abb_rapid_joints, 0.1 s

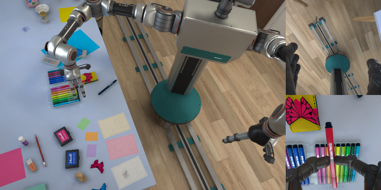R joints 108 98 -114 86 -89 81 134, 394 -654 64, 6 5 -100, 82 57 8, 5, tips 0 -15 129, 23 92 137, 0 9 131, -23 92 137. L joints 123 12 -122 45 -51 98 -63, 661 129 368, 0 0 -100, 0 -100 0, 126, tips 0 76 145, 23 -74 147, 0 -74 147, -23 -74 147. Torso joints 570. Base. Camera 1004 -279 1115, -52 0 -86, -19 98 11
T_ROB_R: MoveAbsJ [108.3,98.3,-113.8,86.4,-88.8,81.1,133.6], vmax, fine, tool0;
T_ROB_R: g_MoveTo 5.4;
T_ROB_R: Set_thumb [0.0,-14.5,129.2];
T_ROB_R: Set_index [23.0,92.2,137.2];
T_ROB_R: Set_middle [0.0,8.6,130.7];
T_ROB_R: Set_ring [-23.0,92.2,137.2];
T_ROB_L: MoveAbsJ [123.2,11.8,-121.6,45.0,-51.1,97.8,-63.3], vmax, fine, tool0;
T_ROB_L: g_MoveTo 126.1;
T_ROB_L: Set_thumb [0.0,75.7,144.9];
T_ROB_L: Set_index [23.0,-74.0,146.6];
T_ROB_L: Set_middle [0.0,-74.0,146.6];
T_ROB_L: Set_ring [-23.0,-74.0,146.6];
Set_torso [570.0];
Set_base [0.0,0.0,0.0];

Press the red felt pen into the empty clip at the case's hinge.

T_ROB_R: MoveAbsJ [110.6,100.2,-116.5,79.6,-88.7,80.7,128.2], vmax, fine, tool0;
T_ROB_R: g_MoveTo 0.0;
T_ROB_R: Set_thumb [0.0,-12.7,127.9];
T_ROB_R: Set_index [23.0,92.2,137.0];
T_ROB_R: Set_middle [0.0,5.3,128.9];
T_ROB_R: Set_ring [-23.0,92.2,137.0];
T_ROB_L: MoveAbsJ [123.1,11.8,-121.6,45.0,-51.1,97.7,-63.3], vmax, fine, tool0;
Set_torso [571.1];
Set_base [0.0,0.1,0.0];
